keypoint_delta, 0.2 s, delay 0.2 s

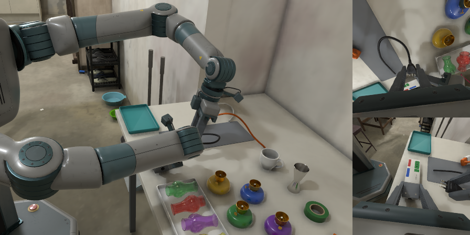R -8 630 761, -27 75 61, 91 0 41, 50. L 96 576 802, -22 97 -6, 11 -4 -99, 34. Camera 648, 4 52 85, 100 -8 0

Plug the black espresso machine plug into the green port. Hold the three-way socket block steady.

R500496500508500505490500497 L482490525542498492557503424
